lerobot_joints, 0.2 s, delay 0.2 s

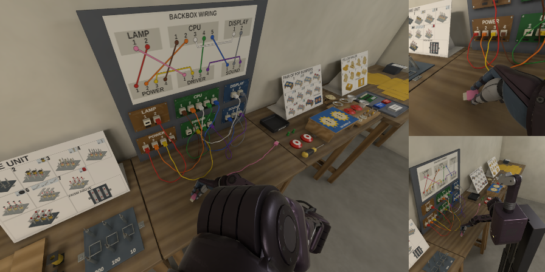R joints -38 27 28 89 104 -34 -24, 273 -379 895, 39 58 -71, 84 -54 2, 4, tips 3 27 106, 17 49 107, 5 38 53, -8 36 48, -19 35 43. Torso joints 852. Base. Head -65 43. Camera 84 -78 1578, 31 -66 -68, -90 -43 0
{"j1.pos": -38.4, "j2.pos": 26.6, "j3.pos": 27.8, "j4.pos": 89.4, "j5.pos": 103.8, "j6.pos": -34.3, "j7.pos": -23.9, "grip.pos": 5, "thumb_x.pos": 2.9, "thumb_y.pos": 26.7, "thumb_z.pos": 105.9, "index_x.pos": 17.3, "index_y.pos": 49.0, "index_z.pos": 107.2, "middle_x.pos": 5.3, "middle_y.pos": 38.1, "middle_z.pos": 52.9, "ring_x.pos": -8.4, "ring_y.pos": 36.2, "ring_z.pos": 47.6, "little_x.pos": -18.7, "little_y.pos": 35.4, "little_z.pos": 42.7, "t1.pos": 851.8, "forward.pos": 0.0, "left.pos": 0.0, "turn_left.pos": 0.0, "pan.pos": -64.8, "tilt.pos": 43.1}

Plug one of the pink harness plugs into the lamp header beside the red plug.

{"j1.pos": -35.0, "j2.pos": 24.9, "j3.pos": 27.5, "j4.pos": 84.2, "j5.pos": 105.1, "j6.pos": -36.9, "j7.pos": -30.2, "grip.pos": 0, "thumb_x.pos": 11.9, "thumb_y.pos": 42.7, "thumb_z.pos": 102.9, "index_x.pos": 15.4, "index_y.pos": 35.0, "index_z.pos": 102.2, "middle_x.pos": 5.3, "middle_y.pos": 38.1, "middle_z.pos": 52.9, "ring_x.pos": -8.4, "ring_y.pos": 36.2, "ring_z.pos": 47.8, "little_x.pos": -18.5, "little_y.pos": 35.4, "little_z.pos": 42.7, "t1.pos": 851.8, "forward.pos": -0.1, "left.pos": -0.1, "turn_left.pos": 0.0, "pan.pos": -64.8, "tilt.pos": 43.1}
